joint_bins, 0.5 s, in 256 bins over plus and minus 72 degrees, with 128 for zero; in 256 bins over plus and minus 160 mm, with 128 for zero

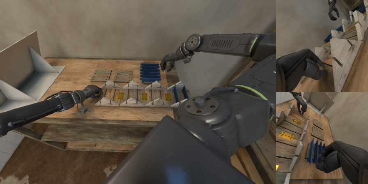R joints 54 116 -72 108 125 -39 -40, 347 -523 128, 1 1 -100, 95 30 1, 14, tips 13 26 104, 18 53 105, 3 52 105, -10 53 102, -24 54 92. L joints 92 4 -127 74 45 11 53, 535 -163 37, 10 -41 -91, -22 88 -42, 0, tips 13 -30 104, 13 -49 105, 5 -37 62, -8 -34 56, -18 -33 50. Torso joints 721. Base. Head -44 50. Camera 106 -56 526, 46 -44 -77, -70 -72 0

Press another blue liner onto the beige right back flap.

100 112 161 117 81 129 202 45 128 128 128 128 128 128 128 128 128 128 128 128 128 128 128 128 128 128 128 128 128 128 39 127 127 128 128 128 128 128 128 128 128 128 128 128 128 128 128 128 128 128 128 128
